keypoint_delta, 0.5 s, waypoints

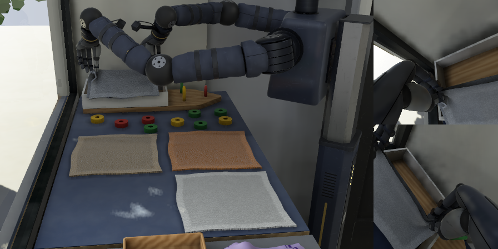R -135 452 1558, -2 100 -1, -50 0 86, 0, tips 10 36 124, 21 49 125, 2 51 126, -13 47 121, -28 49 109. L -325 452 1529, 2 100 0, 38 0 -93, 0, tips 18 -40 125, 22 -55 127, 4 -50 125, -12 -47 122, -28 -49 109. Base. Camera 1544, 0 40 92, 100 -1 0

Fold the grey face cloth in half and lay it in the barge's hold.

R501498496501501500500501500t508532486i498483492m502490495r500500500l500500500 L500498496500500500500500500t501469485i498519492m501508495r500500500l500500500 B503500475
